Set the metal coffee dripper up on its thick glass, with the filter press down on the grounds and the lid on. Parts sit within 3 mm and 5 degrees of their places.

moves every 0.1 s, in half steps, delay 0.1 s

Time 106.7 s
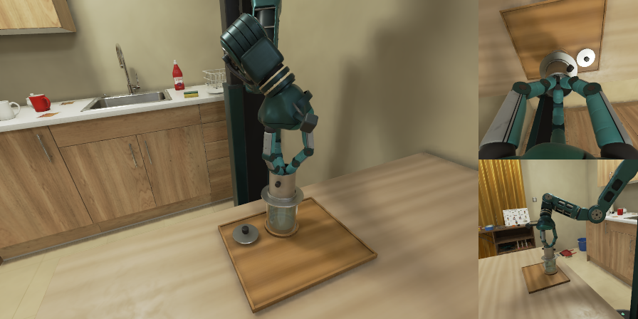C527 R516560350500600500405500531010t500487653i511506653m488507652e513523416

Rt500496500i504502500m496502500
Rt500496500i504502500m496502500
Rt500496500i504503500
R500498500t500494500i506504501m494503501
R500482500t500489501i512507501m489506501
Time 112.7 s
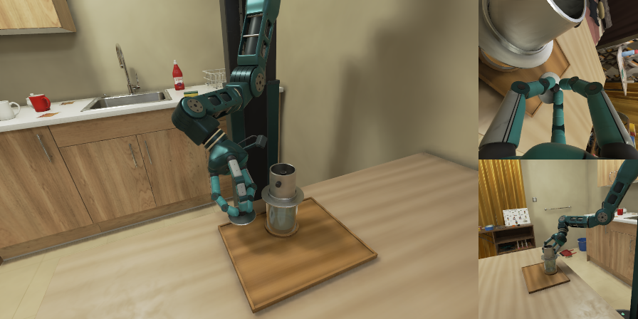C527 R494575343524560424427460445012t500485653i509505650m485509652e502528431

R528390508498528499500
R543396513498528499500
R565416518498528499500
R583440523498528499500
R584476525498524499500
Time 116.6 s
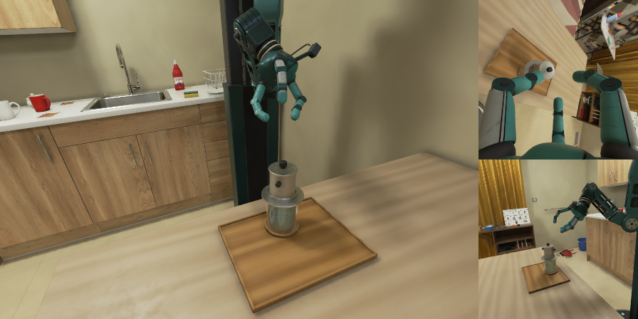C527 R518534368496560420412460475056t500464653i531518652m468518653e521536457

hold
hold
hold
hold
hold
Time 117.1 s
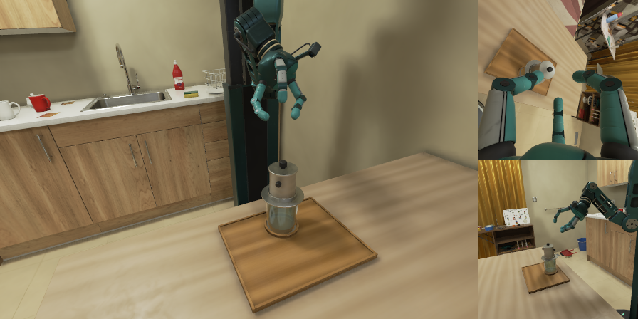C527 R518534369496560420412460475056t500464653i531518652m468518653e521536457

hold
hold
hold
hold
hold
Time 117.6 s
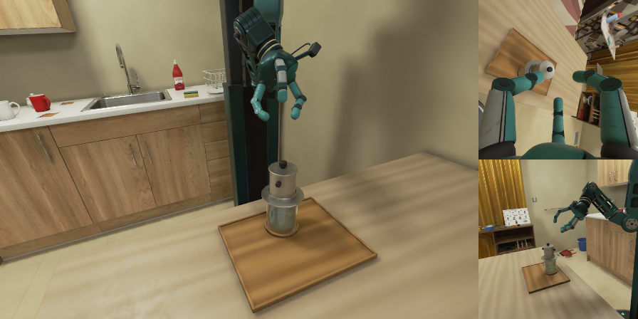C527 R518534369496560420412460475056t500464653i531518652m468518653e521536457

done
